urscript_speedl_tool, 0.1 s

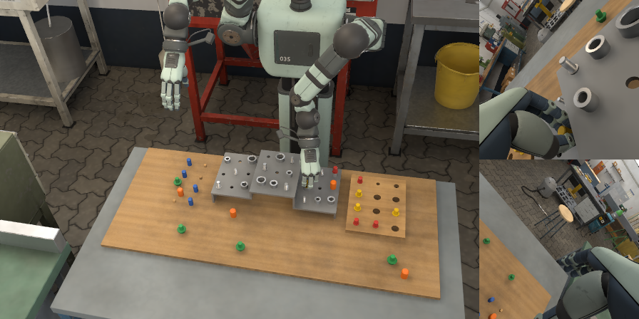R -219 850 1093, 0 100 0, -23 0 -97, 81, tips 13 -10 103, 18 89 104, 3 90 105, -11 90 102. L 117 1183 1057, -1 100 -2, -4 2 100, 5, tips 12 -26 105, 20 -43 104, 5 -46 104, -9 -35 49. Base. Camera 2103, -5 71 70, 100 7 0

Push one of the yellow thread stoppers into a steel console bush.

speedl(in_tool([0.001, 0.006, 0.002, 0.00, 0.00, 0.00]), a=5) # right
rq_move(0) # right
set_thumb([0.000, 0.000, 0.000]) # right
set_index([0.000, 0.000, 0.000]) # right
set_middle([0.000, 0.000, 0.000]) # right
set_ring([0.000, 0.000, 0.000]) # right
speedl(in_tool([0.000, -0.002, -0.034, 0.00, 0.00, 0.00]), a=5) # left
rq_move(246) # left
set_thumb([-0.005, 0.038, 0.005]) # left
set_index([0.000, 0.000, 0.000]) # left
set_middle([0.000, -0.011, -0.001]) # left
set_ring([0.000, 0.000, 0.000]) # left
set_base([0.000, 0.000, 0.00])
